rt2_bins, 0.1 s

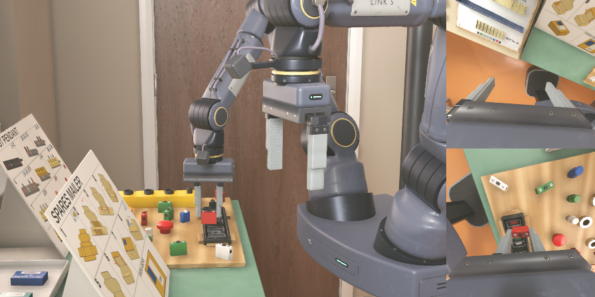R 369 -206 85, 1 0 -100, 92 -39 1, 35. L 449 369 317, 0 0 -100, 0 -100 0, 110. Base. Camera 841 1131 523, -35 -92 -20, -93 36 0

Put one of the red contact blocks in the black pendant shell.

0 125 130 123 128 128 133 255 128 128 128 128 128 128 0 128 128 128
